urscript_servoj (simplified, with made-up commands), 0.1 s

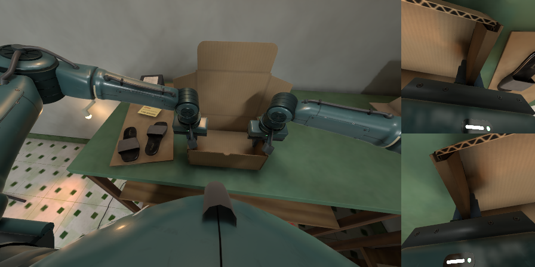R joints 77 45 -89 109 67 -80 66, 467 -175 42, 21 -1 -98, 1 100 -1, 9. L joints 95 24 -112 102 78 -67 81, 467 70 42, 21 0 -98, 1 100 0, 9. Torso joints 405. Base. Head 5 48. Camera 108 7 481, 67 6 -74, 9 -100 0
right: servoj([1.3414, 0.7844, -1.5613, 1.9014, 1.1725, -1.4040, 1.1565])
right: rq_move(233)
left: servoj([1.6665, 0.4242, -1.9561, 1.7839, 1.3662, -1.1717, 1.4067])
left: rq_move(233)
set_torso([0.405])
set_base([0.000, 0.000, 0.0000])
set_head([0.0884, 0.8392])

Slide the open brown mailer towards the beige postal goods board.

right: servoj([1.3419, 0.7846, -1.5630, 1.9006, 1.1698, -1.4063, 1.1549])
right: rq_move(235)
left: servoj([1.6673, 0.4196, -1.9562, 1.7814, 1.3672, -1.1754, 1.4062])
left: rq_move(236)
set_base([0.001, 0.015, 0.0000])
